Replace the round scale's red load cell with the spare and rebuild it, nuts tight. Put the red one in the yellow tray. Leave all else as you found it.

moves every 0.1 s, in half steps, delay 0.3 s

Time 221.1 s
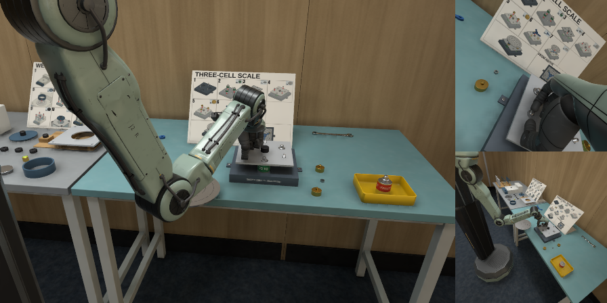C527 R516627495501600500520500598007t523539628i524578631m508552589r487549579e466604402

R478498521i500501500
R471500509
R469502497t504504499
R470502490t506504498
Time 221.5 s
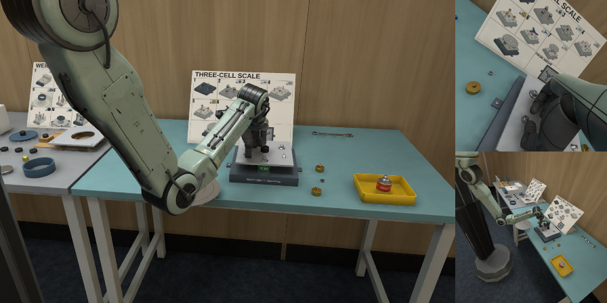C527 R518627500500600499521500598008t520536629i524573631m508552589r487549579e468602406

R486502482t504504499
R505502474t501501500
R521500477
R529500487t499499500
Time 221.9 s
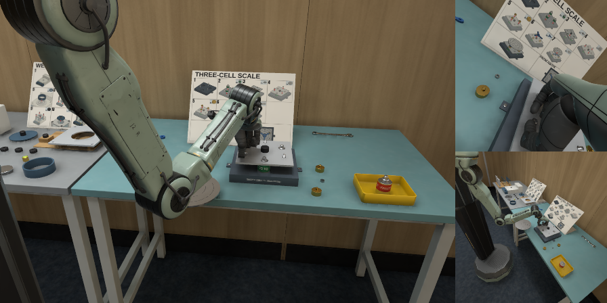C527 R512627499500600500520500598005t523539628i524574631m508552589r487549579e465603404

R532502500t499499500i500496499
R524502512i500495499
R501500513i500497499
R480498510i500499500
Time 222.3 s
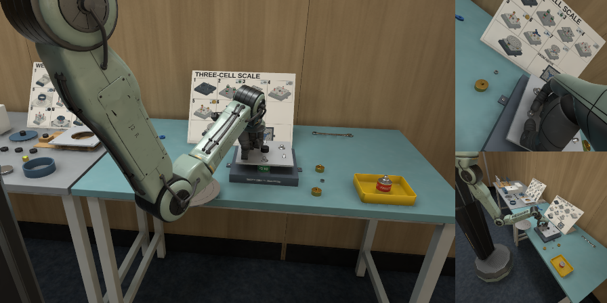C527 R515627495500600500520500598006t523539629i524578631m508552589r487549579e466604402

R481498505i500501500
hold
hold
hold
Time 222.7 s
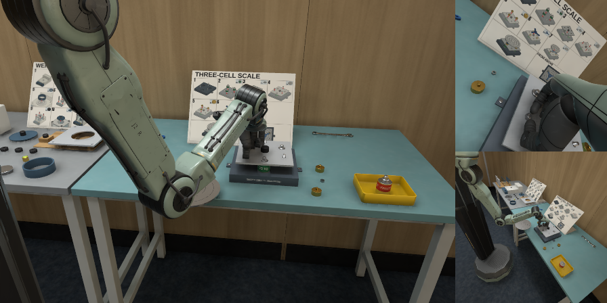C527 R516627498500600500520500598005t522539629i524573630m508552589r487549579e467603404

hold
R498490501t500498500i500502500
R504478499500502500500
R529472493500506500500
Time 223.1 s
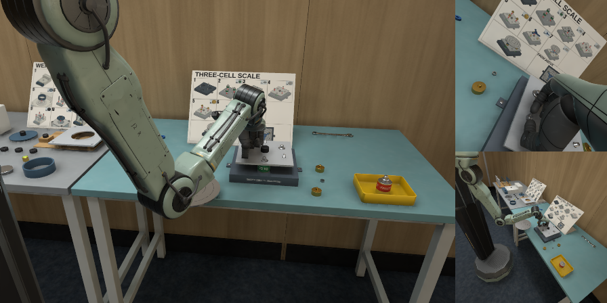C527 R516627498500600500521500598005t522539629i524574631m508552589r487549579e466603404

R560476483500512500500
R586484478500520500500
R601494474500526500500
R607498472500532500500
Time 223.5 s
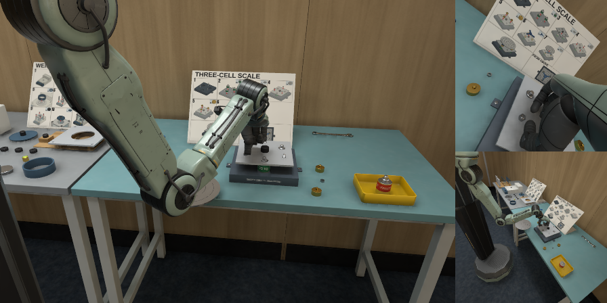C527 R520622497500600500524500597008t522537628i524576631m508552589r487549579e468602405

R608500469500534500500
R609498471499534498500
R609500471499534498500
R607506472499534498500
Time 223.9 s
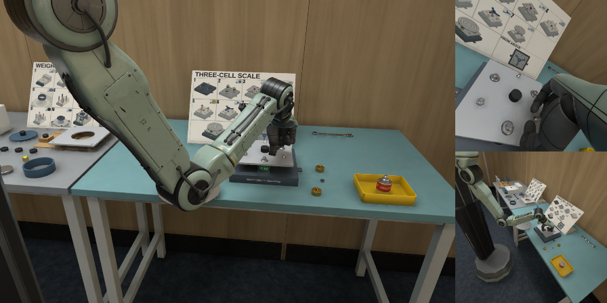C527 R542621491499600500544500590008t522537628i524576631m508552589r487549579e476599407

R603514473501534497500
R590536478501530497500
R572560481499526498500
R542564488499520496500
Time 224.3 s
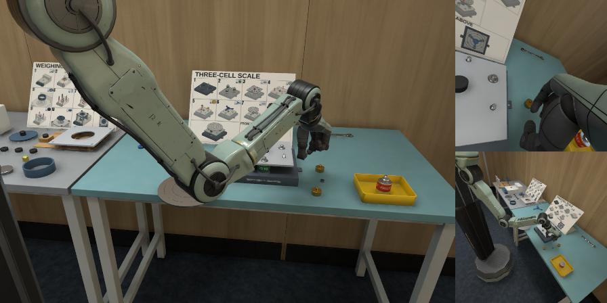C527 R563622485499600500563501578008t522537628i524576631m508552589r487549579e486595408

R518554495500512496500
R502532499
R498510501501502497500
hold
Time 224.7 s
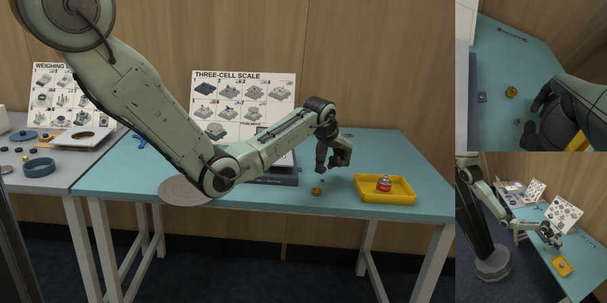C527 R579634480499600500577501563008t522537628i524576631m508552589r487549579e491592408

hold
hold
hold
R494512507
R492524512
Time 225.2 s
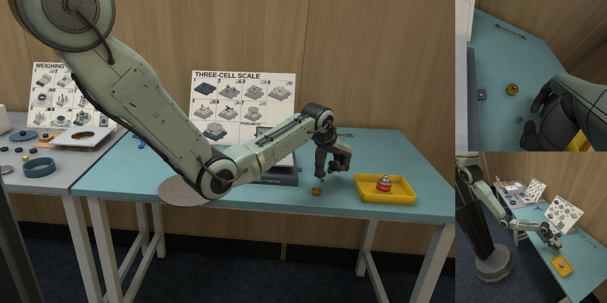C527 R579636480500600500578500562008t522537628i524576631m508552589r487549579e490593408

R493530509
R497526503500498500500
R498520501
R500514500
